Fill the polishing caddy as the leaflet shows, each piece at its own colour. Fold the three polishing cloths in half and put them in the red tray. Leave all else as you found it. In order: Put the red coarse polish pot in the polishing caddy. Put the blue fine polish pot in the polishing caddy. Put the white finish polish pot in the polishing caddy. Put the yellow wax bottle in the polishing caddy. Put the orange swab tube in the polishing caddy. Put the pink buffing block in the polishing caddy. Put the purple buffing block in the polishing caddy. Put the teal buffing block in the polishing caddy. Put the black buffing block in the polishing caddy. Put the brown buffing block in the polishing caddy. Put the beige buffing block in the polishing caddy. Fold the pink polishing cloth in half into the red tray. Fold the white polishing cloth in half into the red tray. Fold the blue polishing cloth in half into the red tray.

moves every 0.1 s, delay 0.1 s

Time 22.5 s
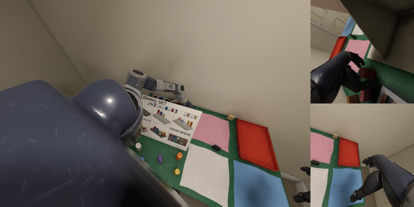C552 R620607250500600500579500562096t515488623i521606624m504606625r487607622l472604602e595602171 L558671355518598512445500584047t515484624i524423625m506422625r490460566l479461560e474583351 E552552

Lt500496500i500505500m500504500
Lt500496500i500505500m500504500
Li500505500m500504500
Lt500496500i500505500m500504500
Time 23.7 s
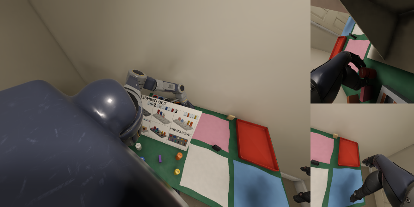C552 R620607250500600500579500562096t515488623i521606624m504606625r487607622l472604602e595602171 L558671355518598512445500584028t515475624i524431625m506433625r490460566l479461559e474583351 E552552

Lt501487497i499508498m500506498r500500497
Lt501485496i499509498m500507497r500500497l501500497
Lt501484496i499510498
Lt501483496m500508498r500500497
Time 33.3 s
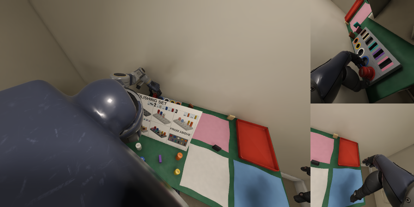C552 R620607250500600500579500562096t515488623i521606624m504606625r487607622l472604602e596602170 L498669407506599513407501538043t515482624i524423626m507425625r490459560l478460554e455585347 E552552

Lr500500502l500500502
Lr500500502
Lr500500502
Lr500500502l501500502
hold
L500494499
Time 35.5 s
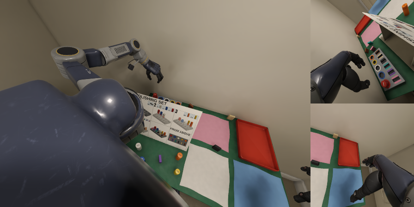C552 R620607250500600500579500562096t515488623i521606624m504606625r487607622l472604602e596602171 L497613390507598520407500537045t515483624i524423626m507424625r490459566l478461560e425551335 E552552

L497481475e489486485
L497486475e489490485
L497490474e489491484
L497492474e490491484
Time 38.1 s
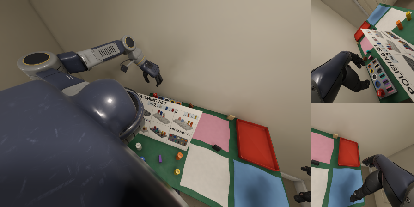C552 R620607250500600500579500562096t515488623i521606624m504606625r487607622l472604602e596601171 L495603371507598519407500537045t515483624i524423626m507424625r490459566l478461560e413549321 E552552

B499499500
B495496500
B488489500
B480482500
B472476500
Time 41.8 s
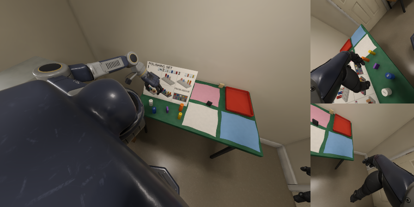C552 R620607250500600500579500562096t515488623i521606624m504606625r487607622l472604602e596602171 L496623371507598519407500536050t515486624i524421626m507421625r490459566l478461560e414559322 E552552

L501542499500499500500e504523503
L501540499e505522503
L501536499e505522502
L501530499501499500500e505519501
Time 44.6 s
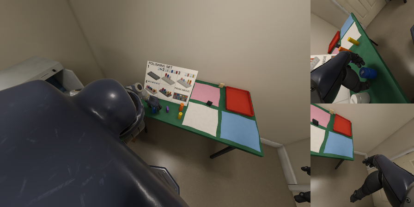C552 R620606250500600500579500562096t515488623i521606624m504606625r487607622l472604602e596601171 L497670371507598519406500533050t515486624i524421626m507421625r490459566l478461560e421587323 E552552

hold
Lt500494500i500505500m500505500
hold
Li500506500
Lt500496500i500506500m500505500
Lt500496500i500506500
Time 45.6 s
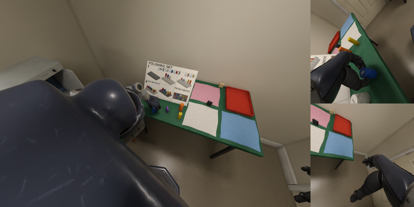C552 R620606250500600500579500562096t515488623i521606624m504606625r487607622l472604602e596601171 L497670371507598519406500533031t515477624i524432626m507431625r490459566l478461560e421587323 E552552

Lt500501500i500500499m500505500
hold
Lm500502500
Lt501492498i499503499m500502499l501500499
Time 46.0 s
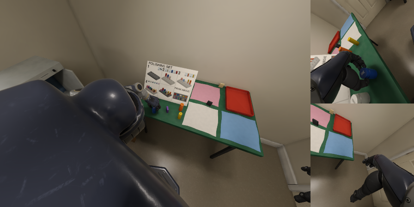C552 R620606250500600500579500562096t515488623i521606624m504606625r487607622l472604602e596601171 L497670371507598519406500533029t515478625i524433625m507436625r490459566l478461560e421587323 E552552

Lt501487497i499505499m500503498r500500497l501500497
Lt501490498i499504499
Lt500490498i500505499m499504498r500500497
Lt501489498i499507499m499506498r500500497l501499497
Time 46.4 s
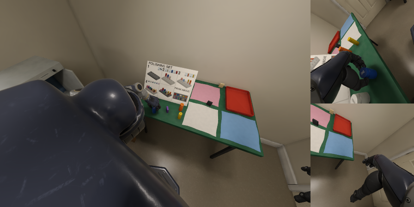C552 R620606250500600500579500562096t515488623i521606624m504606625r487607622l472604602e596601171 L497670371507598519406500533027t515476624i524433625m507435625r490459563l479461557e421587323 E552552

Lt501488498
Lr500500497
Li499507498r500500497l500500498
Ll500500498
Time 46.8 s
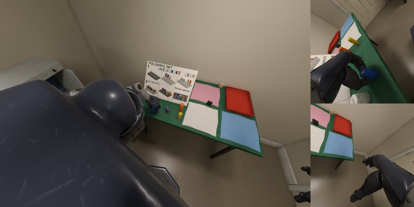C552 R620606250500600500579500562096t515488623i521606624m504606625r487607622l472604602e596601171 L497670371507598519406500533026t515475624i524433626m506436625r490459560l479460554e421587323 E552552

L500494499
L500485499r500499498l500499498
L499477500e495485502
L500473500e494482502
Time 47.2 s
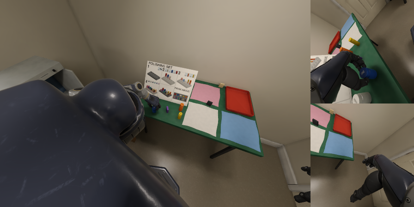C552 R620606250500600500579500562096t515488623i521606624m504606625r487607622l472604602e596601171 L497667371507598519406500533026t515476624i524434625m506436625r490459558l479460552e420585323 E552552

L500470500t500487497r499499499l500499499e494482502
L500468500e495482502
L501464501500501500500e495479502
L502461503t501488497r500499499e497478504
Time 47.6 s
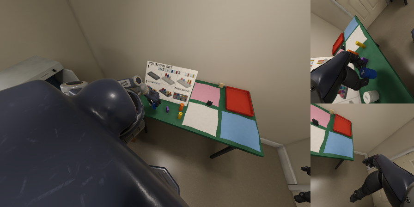C552 R620606250500600500579500562096t515488623i521606624m504606625r487607622l472604602e596601171 L497655371507598520406500533026t514476624i524434625m506436625r490458556l478459551e418577324 E552552

L502458504e498477504
L503456506500501500500e500475506
L503455508e502475507
L505455509e504479507
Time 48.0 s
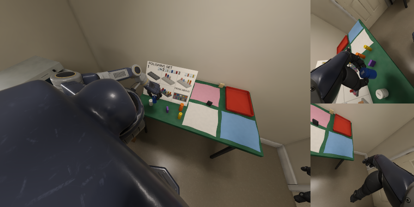C552 R620606250500600500579500562096t515488623i521606624m504606625r487607622l472604602e596601171 L498637374507598520406500535026t514476624i524434625m506436625r490457556l478459551e417566326 E552552

L505456510500501500500e505479508
L505458510i499508498m500502500e507481509
L506461511500501500500t502488498i499509498e508483509
L505464512e509483509
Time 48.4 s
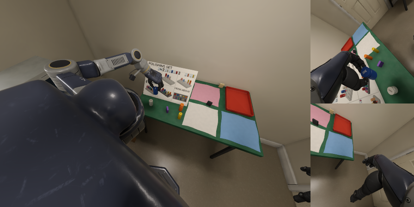C552 R620607250500600500579500562096t515488623i521606624m504606625r487607622l472604602e596602171 L500618378507598519407500536023t513474624i524433625m506439624r490457556l478459551e418558329 E552552

L505468510i499511497m500503499e510483509
L505470509500501500500t503487497i498512497m500504499e509487508
L504474509t503486497i498513497e510490509
L504477509e510489508
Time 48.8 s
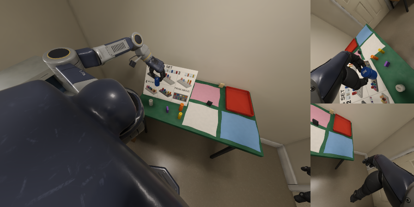C552 R620607250500600500579500562096t515488623i521606624m504606625r487607622l472604602e596601171 L503603383508598519407500537022t513473624i524433626m506440624r490457556l478459551e422550332 E552552

L503483506
L501492502t503484496
Li498513496m500503499
Lt504484496
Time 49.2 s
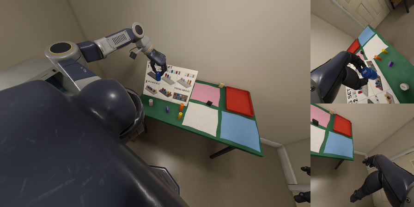C552 R620607250500600500579500562096t515488623i521606624m504606625r487607622l472604602e596601171 L504597386508598519407500537022t513474624i524434626m506440624r490457556l478459551e425547334 E552552

Lt504483496
L500499498
L500500498t504482495
L499508497499500500500i497514496m500504499
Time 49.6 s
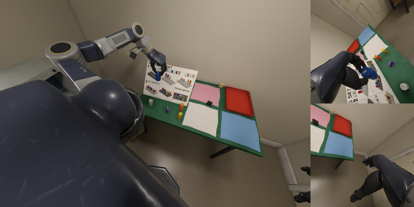C552 R620607250500600500579500562096t515488623i521606624m504606625r487607622l472604602e596601171 L504597386508598519407500537022t514473624i524434626m506441624r490457556l478459551e425547334 E552552

L499517496
L499522496499500500500t504482495i498515495e500510502
L499524495498500500500e500508501
L499527494498500501500
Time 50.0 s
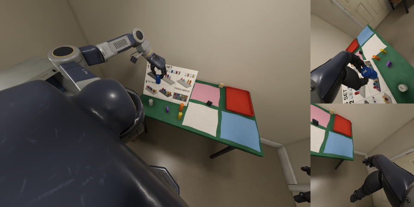C552 R620607250500600500579500562096t515488623i521606624m504606625r487607622l472604602e596602171 L504605385507598517407501537021t514473624i524434626m506441625r490457556l478459551e424551334 E552552

L500530494498500501500
L499533493498500500500
L499536493498500500500e501517501
L498539493497500501500
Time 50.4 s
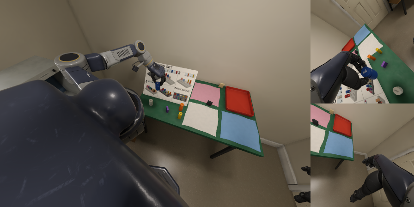C552 R620606250500600500579500562096t515488623i521606624m504606625r487607622l472604602e596601171 L504619383507599514407501537021t514473624i525434626m506442625r490457556l478459551e424559335 E552552

L498541493497500501500
L499542492497500501500e505524502
L500540492497500501500e506519503
L499539492497500500500e506519502
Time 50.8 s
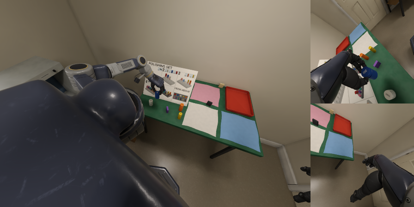C552 R620607250500600500579500562096t515488623i521606624m504606625r487607622l472604602e596602171 L503638380505599509407502537021t514473624i525434626m506442625r490457556l478459551e426569336 E552552

L499537493498500500500
L499534493498500501500i497515495m501502499
L499531494498500501500
L499528495498500500500
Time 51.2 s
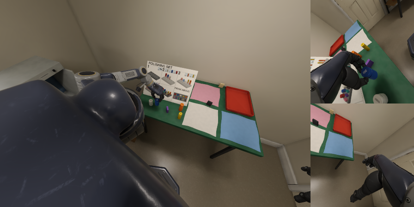C552 R620606250500600500579500562096t515488623i521606624m504606625r487607622l472604602e596601171 L503654377504600505407502537021t514473624i525434626m506441625r490457556l478459551e429578335 E552552

L499525495e507513501
L499522495499500501500
L499519496499500501500
L500511497
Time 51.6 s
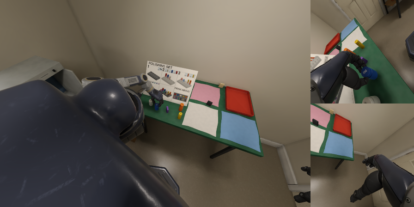C552 R620607250500600500579500562096t515488623i521606624m504606625r487607622l472604602e596601171 L503664376504600502407503537021t514473624i525434626m507441625r490457556l478459551e431582336 E552552

hold
L500499499500500500500
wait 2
L499500499
L499502499
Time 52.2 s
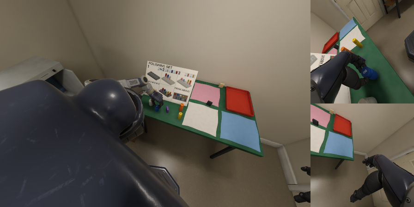C552 R620607250500600500579500562096t515488623i521606624m504606625r487607622l472604602e596602171 L503667375504600502407503537021t514473624i525434626m507441625r490457556l478459551e432584335 E552552

L500503499
L500502499t505482495i496516495m500502499
L499502499
L499503499
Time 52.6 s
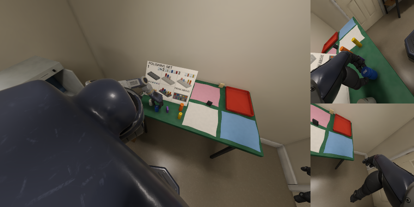C552 R620607250500600500579500562096t515488623i521606624m504606625r487607622l472604602e596601171 L503669375504600501407503537021t515473624i524434626m507441625r490457556l478459551e433585335 E552552

L500503499
L500502499
L500503499
L499504499t502482495i499516495m500501500
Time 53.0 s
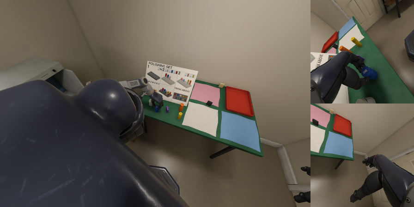C552 R620607250500600500579500562096t515488623i521606624m504606625r487607622l472604602e596602171 L503670375504600502407503537021t516474624i523433626m507442624r490457556l478459551e433586335 E552552

L499499499
hold
hold
hold
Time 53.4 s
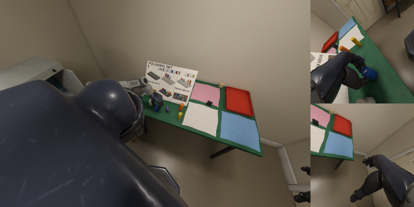C552 R620607250500600500579500562096t515488623i521606624m504606625r487607622l472604602e596602171 L503670375504600502407503537021t516473624i524434626m507441625r490457556l478459551e433586335 E552552

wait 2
Lt501487497i498511497m500501500
Lt500496499i499503499m500501500
Lt500501500i500499500m500499500
Lt500502500i500498500m500498500
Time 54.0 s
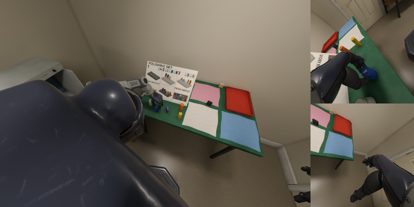C552 R620607250500600500579500562096t515488623i521606624m504606625r487607622l472604602e596601171 L503670375504600502407503537023t515474624i524432626m507441625r490457556l478459551e433586335 E552552

Lt500503500i500497500m500496500
Lt500504500i500496500m500494500r500500501
Lt500512500i500489500m500483500r500503503l501502503
Lt500510500m500484500r500502506l500502505
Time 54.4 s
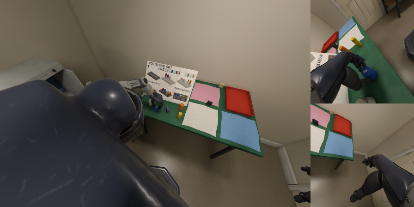C552 R620607250500600500579500562096t515488623i521606624m504606625r487607622l472604602e596601171 L503670375504600502407503537035t515480625i524427626m507433625r490458557l478459551e433586335 E552552

Lt500507500m500488500r500501504l500501504
Lt500502500i500498499m500495500r500500503l500501505
Lr500500502
Lr500500502l501500504
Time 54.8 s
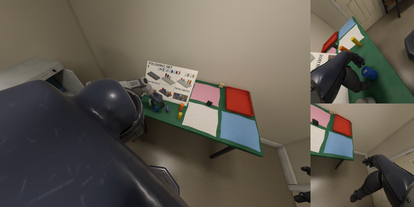C552 R620607250500600500579500562096t515488623i521606624m504606625r487607622l472604602e596601171 L503670375504600502407503537051t515486625i524420625m507421625r490460562l478461557e433586335 E552552

Lr500500502l501500502
Lr500500502
Lr500500502
Lr500500502
hold
L499500497501500500500
L497503493505500500500
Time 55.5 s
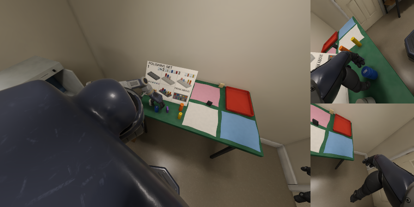C552 R620607250500600500579500562096t515488623i521606624m504606625r487607622l472604602e596601171 L502670375504600502407503537051t515487625i524420625m507421625r490460566l479461559e433586335 E552552

L495504490508500500500
L497502493506500500500
L499500497
L500500499
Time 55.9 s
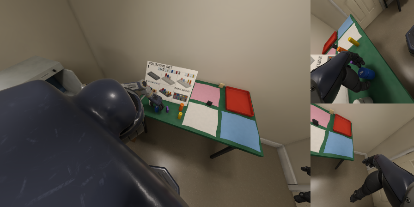C552 R620607250500600500579500562096t515488623i521606624m504606625r487607622l472604602e596602171 L501671373504599510407500537051t515487625i524420625m507421625r490460566l479461559e429586332 E552552

hold
hold
Lt500499500i500501500m500501500
Lt500495500i500505500m500505500
hold
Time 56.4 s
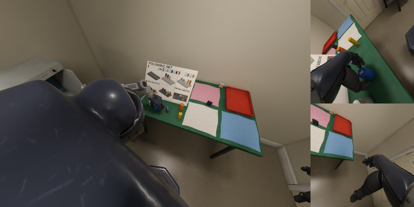C552 R620607250500600500579500562096t515488623i521606624m504606625r487607622l472604602e596601171 L501671373504599510407500537051t515486625i524421625m507421625r490460566l479461559e429586331 E552552

Lt500495500i500505500m500505500
Lt500495500i500504500m500505500
Li500504500m500505500
Lt500496500i500504500m500505500
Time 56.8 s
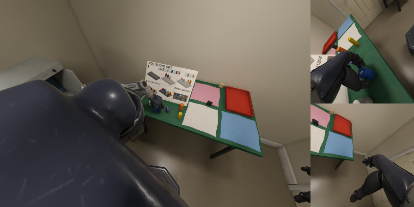C552 R620607250500600500579500562096t515488623i521606624m504606625r487607622l472604602e596601171 L501671373504599510407500537038t515480625i524427625m507428625r490460566l479461559e429586331 E552552

Lt500495500i500504500m500505500
Lt500495500i500504500m500505500
Lt500495500i500504500m500505500
Lt500500499i500504501m500499500
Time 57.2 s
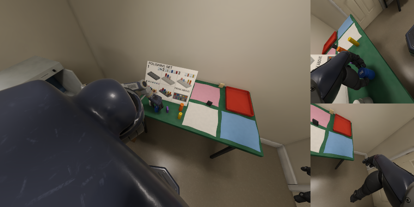C552 R620607250500600500579500562096t515488623i521606624m504606625r487607622l472604602e596601171 L501671373504599510407500537030t515476625i524431625m507432625r490460566l479461559e429586332 E552552

Li500502500
Lt501488497i499503499m499506498r500500499l500500499
Lt502478494i498507497m499511496r500500497l500500497
Lt501483496i499506498m499508497l501500497
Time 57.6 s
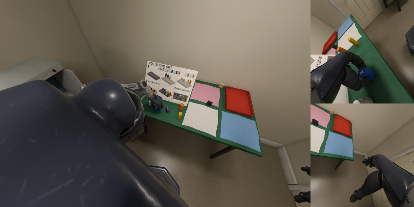C552 R620607250500600500579500562096t515488623i521606624m504606625r487607622l472604602e596601171 L501671373504599510407500537027t515475624i524433625m506433625r490460565l479461559e429586332 E552552

Lt501482496i499508498m500509497r500500497
Lr500500497l501499497
hold
Lt501482495r500500497
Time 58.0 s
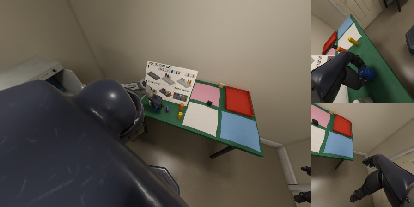C552 R620607250500600500579500562096t515488623i521606624m504606625r487607622l472604602e596601171 L501671373504599510407500537026t516474624i524433625m506433625r490460562l479461556e429586332 E552552

Lm500510497r500499497l500500498
hold
hold
L500490499r500499498l500499498
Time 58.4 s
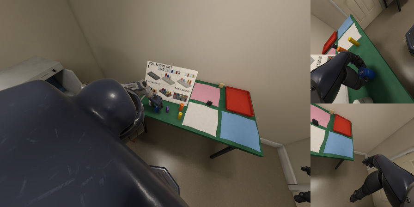C552 R620607250500600500579500562096t515488623i521606624m504606625r487607622l472604602e596601171 L501671373504599510407500537026t515474624i524433625m507433626r490459558l479460553e429586332 E552552

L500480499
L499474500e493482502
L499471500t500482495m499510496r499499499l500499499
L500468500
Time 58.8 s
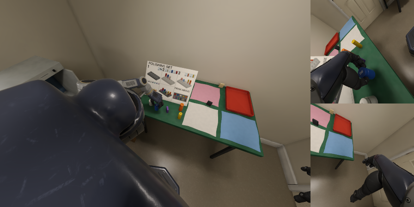C552 R620607250500600500579500562096t515488623i521606624m504606625r487607622l472604602e596601171 L501663373503599510407499537026t515474624i524433625m507433626r490458557l479459551e427582332 E552552

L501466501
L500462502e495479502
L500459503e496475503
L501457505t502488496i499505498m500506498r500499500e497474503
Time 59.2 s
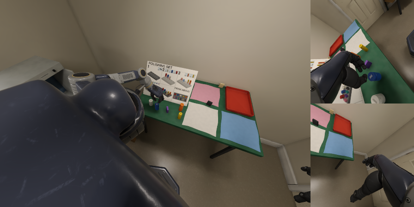C552 R620607250500600500579500562096t515488623i521606624m504606625r487607622l472604602e596602171 L502647374503599510407500537006t515460621i523439624m506441623r490458556l478458551e424574332 E552552

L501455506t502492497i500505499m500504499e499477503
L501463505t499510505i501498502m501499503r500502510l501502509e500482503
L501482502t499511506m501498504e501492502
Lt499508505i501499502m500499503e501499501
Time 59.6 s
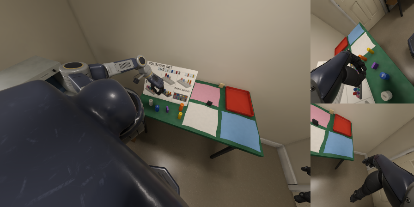C552 R620606250500600500579500562096t515488623i521606624m504606625r487607622l472604602e596601171 L502630377504599510407500537001t516458621i523441624m506443623r490459561l479460555e423563333 E552552

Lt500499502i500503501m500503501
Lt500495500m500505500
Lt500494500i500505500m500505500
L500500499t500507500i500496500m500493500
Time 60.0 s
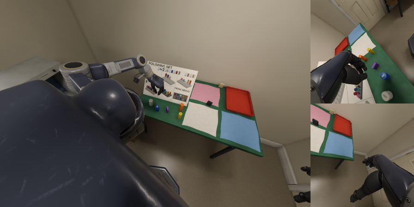C552 R620607250500600500579500562096t515488623i521606624m504606625r487607622l472604602e596602171 L502631377504599510407500537002t515460625i523442626m506446625r490460566l479461560e423563333 E552552

L500503498t500517500i500487500m500483500
L500507498t500524500i500480500m500481500
L499508498i500484500m500483500
L500509499
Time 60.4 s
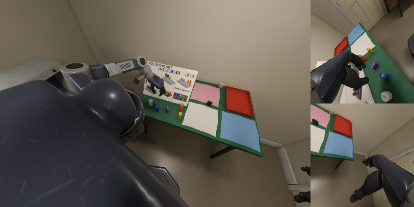C552 R620607250500600500579500562096t515488623i521606624m504606625r487607622l472604602e596602171 L502633377504599510407500537034t515478625i524428626m506430625r490460566l479461560e423564333 E552552

L500510499501500500500
L500511498
L499512497
L499513498501500499500e501506500
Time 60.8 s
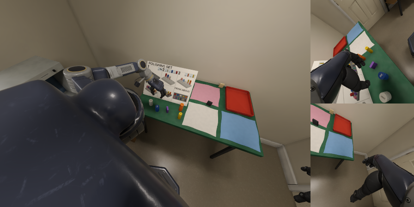C552 R620607250500600500579500562096t515488623i521606624m504606625r487607622l472604602e596602171 L503638376504599510407499537046t515484625i524423626m506423625r490460566l479461560e423567333 E552552

L500514499
L500515498
L500515497
L500515498
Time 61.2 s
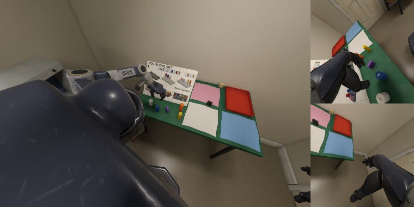C552 R620607250500600500579500562096t515488623i521606624m504606625r487607622l472604602e596601171 L503644376504599511407500537046t515484625i524423626m506422625r490460566l479461560e424571333 E552552

L500515498501500500500
L500515498
L500514498e502505500
L500513498501500500500
